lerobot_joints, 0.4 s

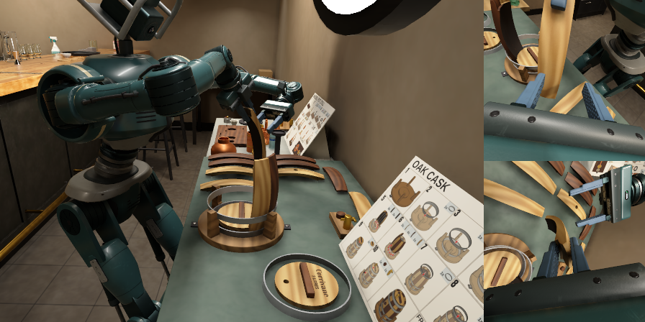R joints 102 9 -81 112 -98 65 -50, 343 154 293, 22 57 -79, 29 73 61, 20. L joints 76 79 -79 102 148 -86 87, 351 261 226, -28 -83 -48, -94 34 -4, 63. Torso joints 380. Base. Camera 705 -790 531, -35 87 -36, 92 38 4
{"right_j1.pos": 102.4, "right_j2.pos": 9.3, "right_j3.pos": -81.2, "right_j4.pos": 111.7, "right_j5.pos": -97.6, "right_j6.pos": 64.6, "right_j7.pos": -50.1, "right_grip.pos": 18, "left_j1.pos": 75.7, "left_j2.pos": 79.2, "left_j3.pos": -78.9, "left_j4.pos": 101.9, "left_j5.pos": 148.0, "left_j6.pos": -85.8, "left_j7.pos": 87.2, "left_grip.pos": 57, "t1.pos": 380.5, "forward.pos": 0.0, "left.pos": 0.0, "turn_left.pos": 0.0}

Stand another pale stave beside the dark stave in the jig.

{"right_j1.pos": 106.8, "right_j2.pos": 4.6, "right_j3.pos": -83.9, "right_j4.pos": 88.6, "right_j5.pos": -88.8, "right_j6.pos": 77.3, "right_j7.pos": -50.8, "right_grip.pos": 0, "left_j1.pos": 83.0, "left_j2.pos": 76.9, "left_j3.pos": -84.1, "left_j4.pos": 92.0, "left_j5.pos": 124.5, "left_j6.pos": -97.9, "left_j7.pos": 65.7, "left_grip.pos": 57, "t1.pos": 379.9, "forward.pos": -0.1, "left.pos": -0.1, "turn_left.pos": 0.0}
